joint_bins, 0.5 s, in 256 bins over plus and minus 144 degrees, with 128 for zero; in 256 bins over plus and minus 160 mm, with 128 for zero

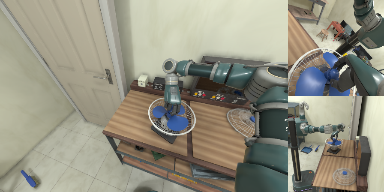R joints 109 46 -114 91 130 -105 -132, 449 -212 190, 0 0 -100, -99 11 0, 27, tips 14 25 124, 24 67 125, 6 66 125, -10 40 63, -21 39 57. Torso joints 715. Base. Camera 138 -15 593, 73 -10 -67, -14 -99 0

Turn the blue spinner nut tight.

130 142 128 135 132 152 167 31 129 130 127 128 126 128 128 127 128 128 128 125 128 128 126 129 128 128 128
